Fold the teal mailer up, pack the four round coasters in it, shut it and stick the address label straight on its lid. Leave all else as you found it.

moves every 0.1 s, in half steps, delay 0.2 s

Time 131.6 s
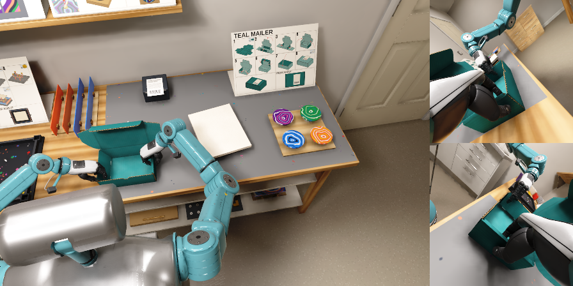C553 R441756414497600501401497484000t515535623i517555623m507545559e510722369 L392754395523597509408525468006t515468623i515439625m506455567e321712326

L495508503t502479493i504522491
Li502524490
Lt501479492m500500499
Lt501478492i498524489
Lt502475490
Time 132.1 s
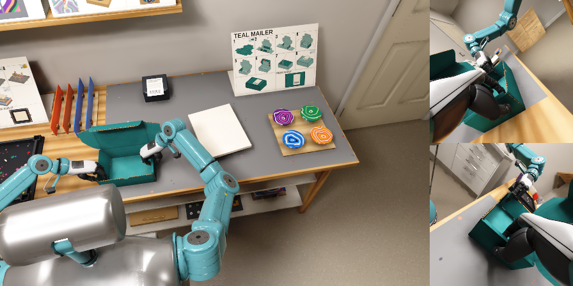C553 R441756414497600501401497484000t515535623i517555623m507545559e510722369 L392754396525596509409526467003t517467623i531442624m506455566e321713325

Li493524488
Lt510474489m500500499
hold
L499510503498506501500t510473488i503526487
L500512500498514501500t509472488i502527486m500500499
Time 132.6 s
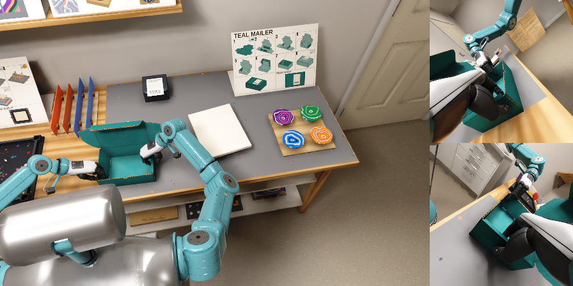C553 R441756414497600501401497484000t515535623i517555623m507546560e510722369 L391754395525597509409526468003t512466623i519441624m506455565e321713325

L498514501498518501500t509472487i503528485
L499516503499518503500t510471487i505529485
L499520503497516507500
L499524503497512509500t510470486i506530484m500500499
L499528503495508511500
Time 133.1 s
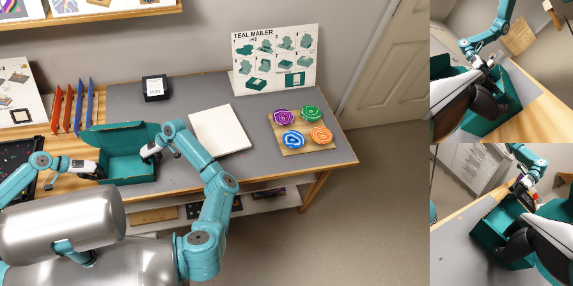C553 R441756414497600501401497484000t515535623i517555623m507546560e510722369 L391754395523597505404523482001t513464622i516441624m507455564e323713329

L501530502495504513500t506469485
L501534502495500513500
L501536502496500512500
L501536502496500508500
hold
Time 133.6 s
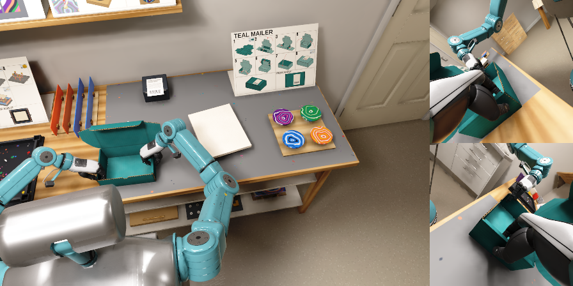C553 R441756414497600501401497484000t515535623i517555623m507546560e510722369 L391755395514599504402514483000t513463622i516443623m507454562e325711332

hold
L500538500496500505500t505473488i505525487
L501540502494500509500t505476490i504522489
L501542502492502510500t505479491i504520491
L501542502494502509500t504480492i503517492
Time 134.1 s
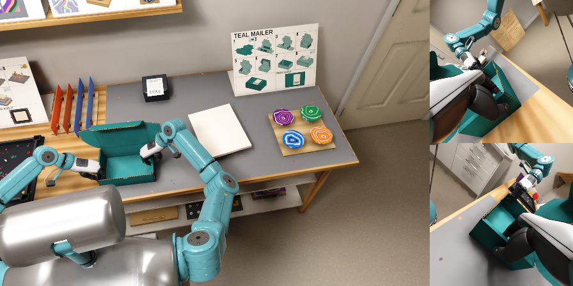C553 R441756414497600501401497484000t515535623i517555623m507546560e510722369 L391755395509600503402509483000t514463622i517445623m507454561e325710333

L500544500494500509500t504482493i503516493
L500544500t504482494i502513494
L499542498493500505500t503483494
L499542498493502505500
L499542498493502505500i500511495
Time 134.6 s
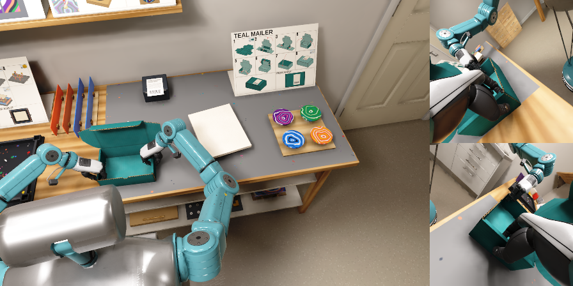C553 R441756414497600501401497484000t515535623i517555623m507546560e510722369 L391756396504600503402504483000t515465623i519447622m507455559e326709335

Lt503483494
hold
Li501510496
hold
hold
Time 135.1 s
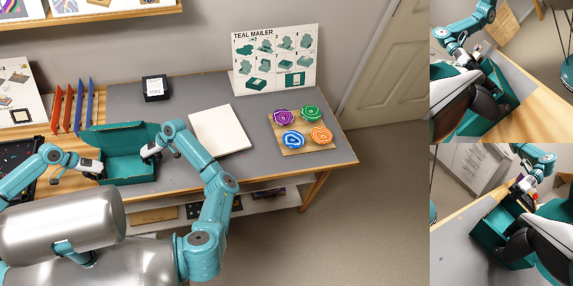C553 R441756414497600501401497484000t515535623i517555623m507546560e510722369 L392756396502600503401502484000t515466623i518447622m507455559e327709335

hold
hold
L495526503495502496500t502486496i500508497m500500502
L495516506497504492500t501495499i500503499
L495508506498504487500t500501500i501500500m500500501
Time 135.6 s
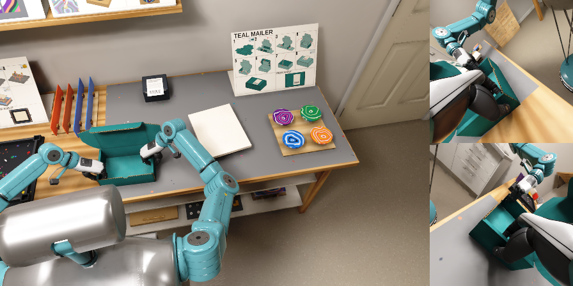C553 R441756414497600501401497484000t515535623i517555623m507546560e510722369 L391756396503600502401503484000t514466623i518447622m507455559e327709335

L493502507500500483500t500501500i501499500
L493494505501498480500t500501500i500498500
L493486505501500480500t500502500i500498500
L497468502501500480500t500506500i500494501m500501502e488496489
L497450502502500479500t500507501i498488502m500501505
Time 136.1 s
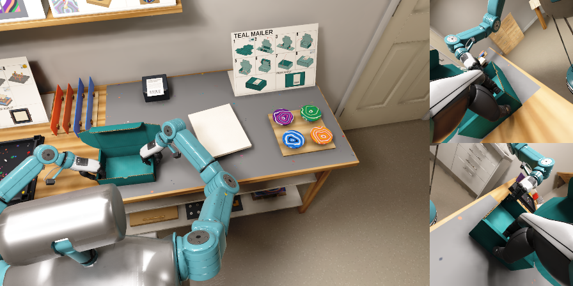C553 R441756414497600501401497484000t515535623i517555623m507546560e510722369 L391754396517599503403517486004t515468623i518443623m507454560e326712332

L497440502504500481500t500506501m500502510
L490444507502498482500i498493501m500500508
L455458526501488487500m500500506
L417472545502476492500i499498500m500500505
L396478557501470494500
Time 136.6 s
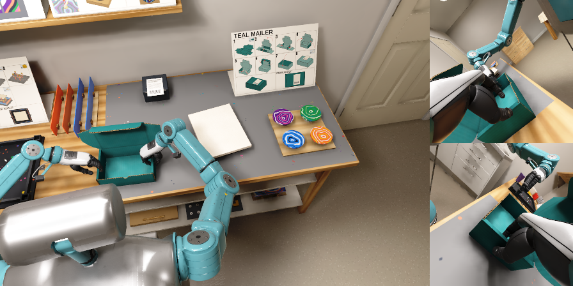C553 R441756414497600501401497484000t515535623i517555623m507546560e510723369 L385739399533594507408533481017t515476624i516431625m507456571e322709330

L396480560501470494500
L407482566501472494500e500480510
L421486576501472497500
L451492587500478500500
L483500587500486500500
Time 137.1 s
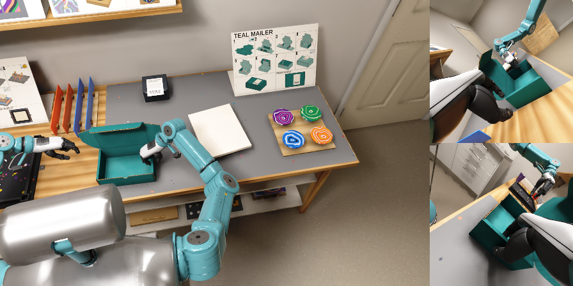C553 R441756414497600501401497484000t515535623i517555623m507546560e510722369 L361734417534593517417538459018t515476624i515430625m507457574e321705331

L517502564501492502500
L541502535
L553502517
L551504506500500500500
L537506484502500496500
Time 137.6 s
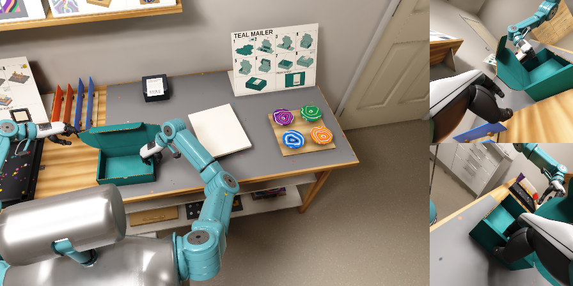C553 R441756414497600501401497484000t515535623i517555623m507546560e510722369 L367733428533593519419538455018t515476624i515430625m507457574e330703341

L518506463503502493500e466516461
L510506454503516491500
L515508458503534491500
L524508469505544489500
L533508477502544489500i500501501
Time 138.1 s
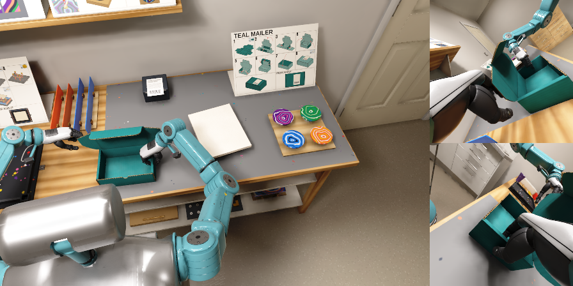C553 R441756414497600501401497484000t515535623i517555623m507546560e510722369 L374734418541590516416544469018t515476624i515430625m507457574e327707336

L540508484502534489500
L546506493500520490500i500499501
L549508500500510490500
L549508508500504490500i500497500
L549508518500502490500i500494501
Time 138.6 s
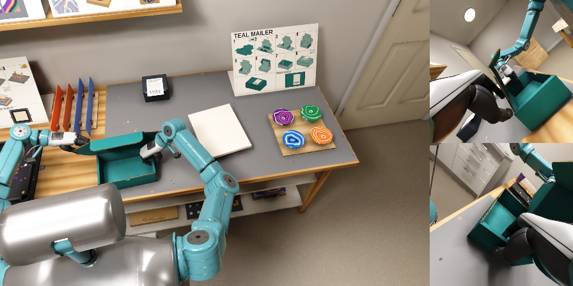C553 R440756414497600501401497484000t514535623i517555623m507546560e510722369 L384735415552585508416553488016t514476624i515433625m507457574e335709342

L541506525500500490500t501500500
L525504519
L508504504t502500500i501497500
L491502472499498503500i501498500e460508470
L485502443498496511500
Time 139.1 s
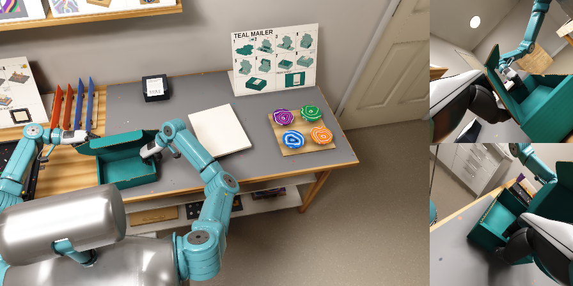C553 R441757414497600501401497484000t514535623i517555623m507546560e510722369 L391735418557582509419558488019t514476624i515429626m507456574e341711345

L500502437494488531500
L526502450492480549500i500502499
Rt504513496i501495498 L546502461491478557500i501503499
L551506465491476557500t499500500
L556514476492478552500
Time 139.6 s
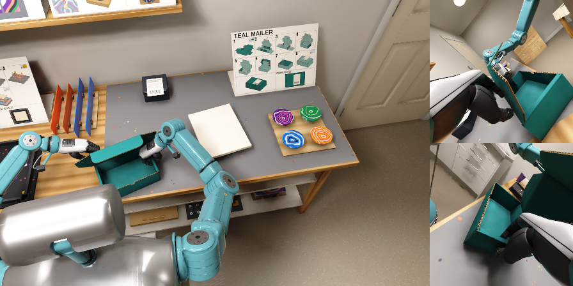C553 R440756414497600501401498484001t512534623i517553623m507546560e510722369 L393735405528595511408530475018t516476624i515431625m507456574e325706335

L556526490495482542500i500499501
L548546503495490525500
L536564509i499496502e528514520
Ri500498499 L522584507498500501500e516530506
R502528499494502499500 L511594502i500492502
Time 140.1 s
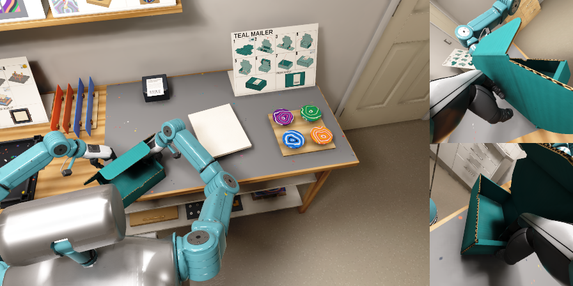C553 R441756414498600502401498483002t507531623i518550621m507546561e510722369 L404745403497600508408500462016t515476624i515434625m507456574e331701342

L503586501500500500500
L502570499i501495500
L508558494i501495500
R499528498 L509532499i501496500
Rt512518496
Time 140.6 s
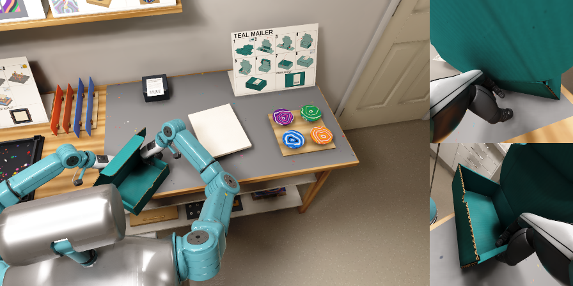C553 R441756414498600503401498483003t504530623i518549621m507546560e511723369 L404761403498600508408501461019t515476624i515429626m507456574e333709341

Rt512518496 Li501498500
R499502503500500500500 L499502503500500500500
hold
Li501500499
hold
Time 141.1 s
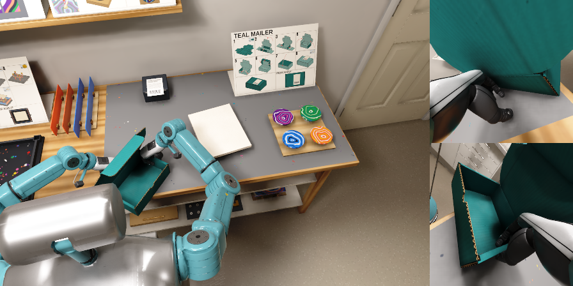C553 R441756415498600505402499482001t506531623i517549621m507546562e512723369 L403762404500600507408503460020t515476624i515427626m507456574e333710340

hold
R495520496490504500500 L508508497501504504500i500500501
R493534493486506497500t511525492i502491496 L513514494502504506500
R494536495488506496500t513537484i504482489 L513514494502504506500
Rt514538483i503483490 Li500499500
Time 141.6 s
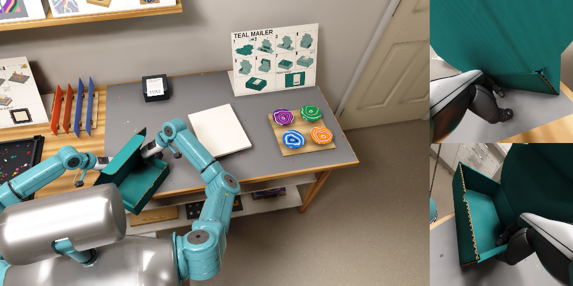C553 R441756414497600502401498484000t504530623i519545619m507546560e511723369 L403763403498600508408501461018t515476624i515431626m507456574e333710341

R498536497t515538483i502489493
hold
Lt501500500
R499530498t509520495i501495497m500500501 L498498501
R499520498t501500500i500501500 L478480503
R501512502t500499500 L447458508502500499500i500498499
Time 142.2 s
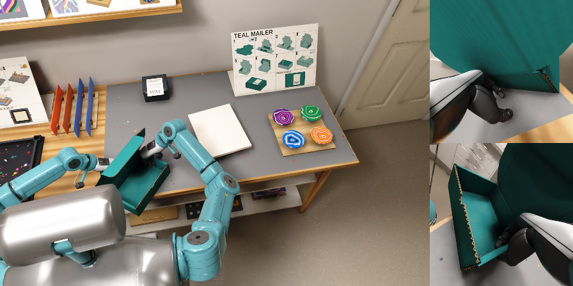C553 R441756414497600501401497484000t502531622i519542617m507546560e511723369 L403763403498600508408501462018t515476624i515430626m507456574e333710340

R503508505t501499500i500502500 L418442508505494489500i500500499
R506504508t502499500i500503501m500500501 L405438503506492481500i500501500
R506498508t502498500i499504501 L399438502506492477500
R506494508497502499500t508494501i498517505m500499505 L398438500505492475500
R505488507t512495502i497519506m499498507 L398438500505490475500e457482445
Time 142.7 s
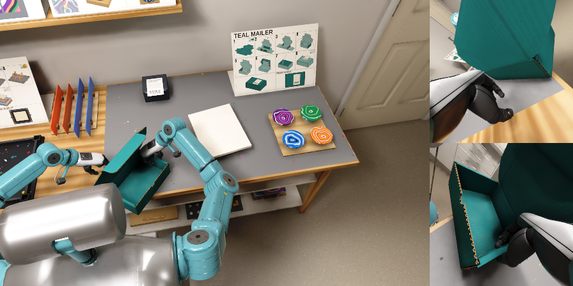C553 R441756415498600499401498485002t502528622i519544618m507546561e510722369 L386750404506599511409511459019t515477624i515430625m507456574e320705329

R503486505t510497502i497517506m499496509 L398440500503490476500e464482452
R502488503t506500501i498510503m500499505 L399440502504490478500e472484456
R501494502500506500500i499505501 L421454501505492482500
R500498500500516500500t502502500i500503500m500500502 L461478500
R503502501500526500500m500500502 L490498500501500497500
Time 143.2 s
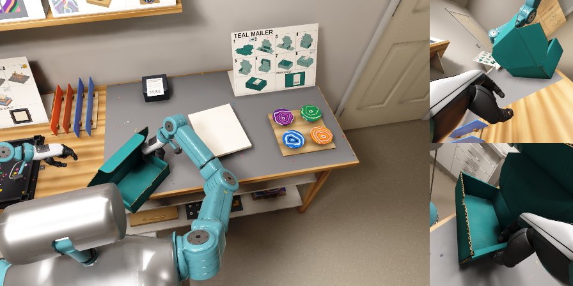C553 R442753416498600498401498487017t514523624i515567625m507544570e510720370 L359732404527594518419533452019t515477624i516430625m507456574e311701317

R506502501500536500500m500500502 L501502502
R506502501500542500500m500500502
R506500501500544500500m500500502
R506500501500546500500m500500502
R507502500500548500500i499500501
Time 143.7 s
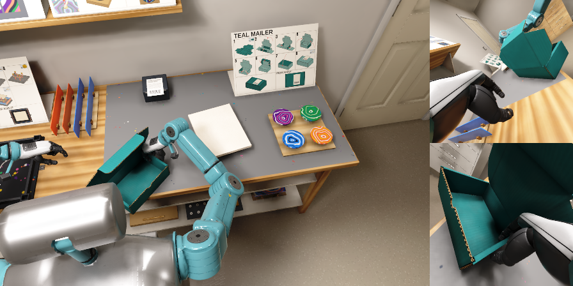C553 R443753416498600499402498519016t514525624i516569625m507543573e516724366 L358732404529594518419534452019t515477624i516430625m507456574e311702317

R507502500500548500500
R507502503500548500500i499500500
R506500501500544500500
R506500501500538500500t502500500
R506500501500532500500
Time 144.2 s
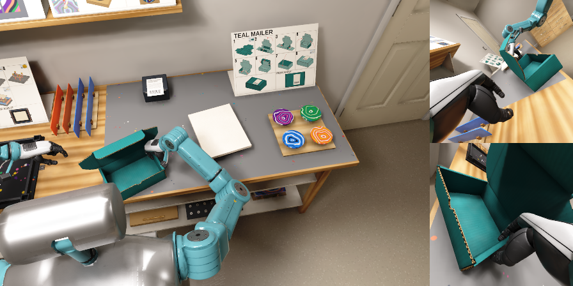C553 R445753417498600500416498555017t514524624i515569626m507543574e520728362 L358732404529594518419534452019t515477624i516430625m507456574e311702317

R503502501500526500500
R500500500501516502500t501501500
hold
R500500500500502500500t500501500
hold
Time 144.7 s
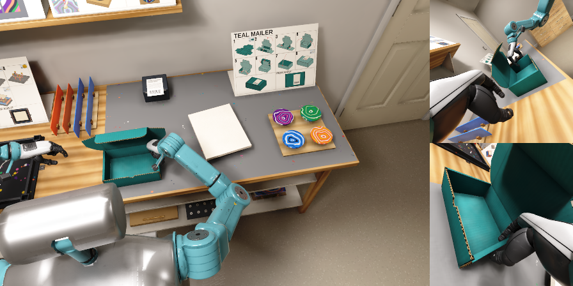C553 R446753417497600501431497573017t516524624i515569625m507543574e520730361 L358732404529594518419534452019t515477624i516430625m507456574e311702317

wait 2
Ri501500500
R500502500 L499500498
R499502498
L501498497
Ri499500500
L500500500
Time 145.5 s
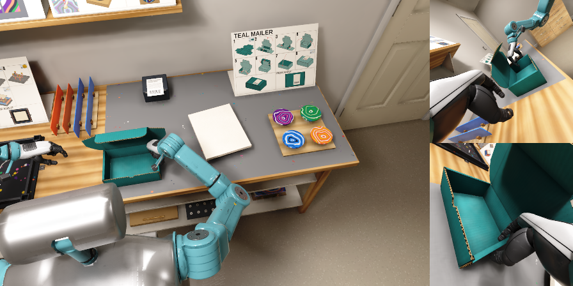C553 R446753417497600500432498573016t515525625i516569625m507543574e520730361 L358732404529594518419534452019t515477624i516430625m507456574e311702317

hold
R500496500t500498500i500503500
R500474500t500491500i500509500
R499450498500498500500t500484499i500515499
R490444492502486499500t500483500i500516500
R480454482503472498500
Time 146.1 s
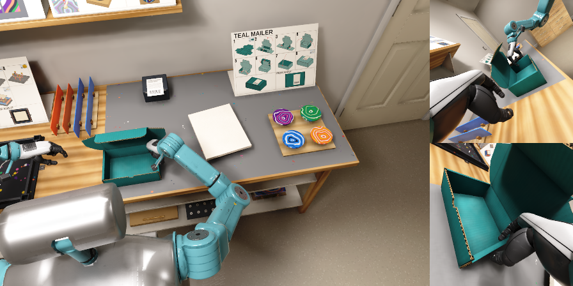C553 R446750417497600500431498573024t515520625i515575625m507543574e520728362 L358732404529594518419534452019t515477624i516430625m507456574e311702316

R465472471504454495500
R455488463505442494500i500501500
R452498458507436495500
R454504461505438497500 L505502504
R463528472503450498500 L530514526501502497500
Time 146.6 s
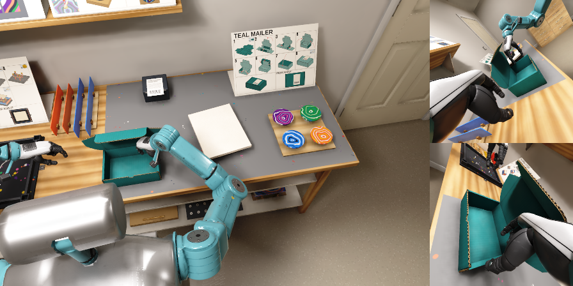C553 R437742409500600505407498538046t515505625i515588625m507543574e516724367 L358732404529594518419534452019t515477624i516430625m507456574e311702317

R474556487503466498500 L554522553503504493500
R487580502502482499500 L541510576502500496500
R494584512 L514490583502494499500
R497568509 L516486559
R499548503 L536494531e520490530
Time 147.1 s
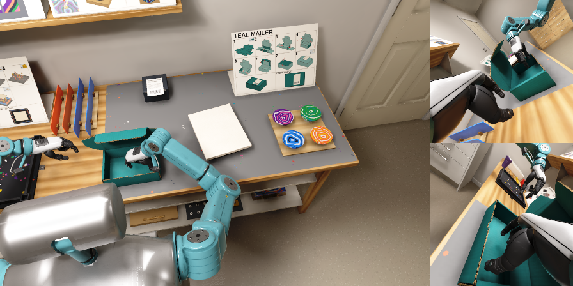C553 R431756406500600507401500511046t515505625i515588625m507543574e511728365 L366734418531593519420537453019t515477624i516430625m507456574e320704330

R500534500 L551498514
R500530500 L549500508
R503526501 L532502504500498500500
Rt500503500
hold
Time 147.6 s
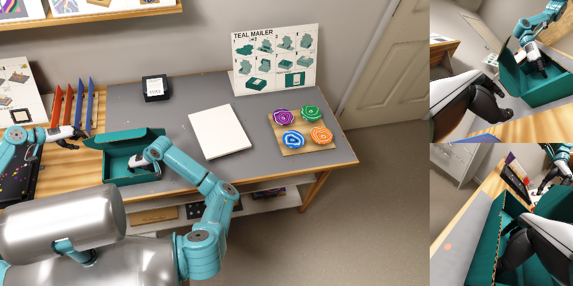C553 R430762407500600508401499511047t515503624i515587625m507543574e511730364 L376733422531593520421537452019t515477624i516430625m507456574e325703335

Rt500504500 L499500503
Ri500501500
Rt500505500 L502504492501500497500
Rt500505501 L503510473504500495500
Rt500506501 L507514461504510492500
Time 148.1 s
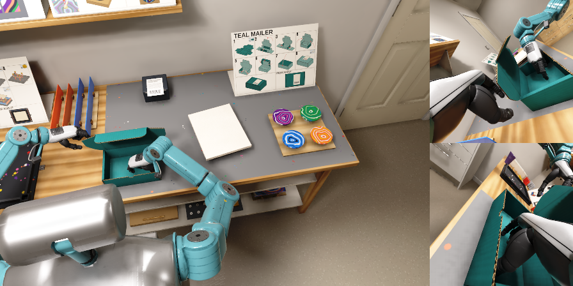C553 R430762407500600508401499511047t515503624i515588625m507543574e511730364 L377733421531593520421537451019t515477624i516430625m507456574e324704334

L513516459505526489500
L521518466505540489500
Rt500507501 L529518475503546491500
L539514483502540489500i500499500
L546514490500528490500i500497501
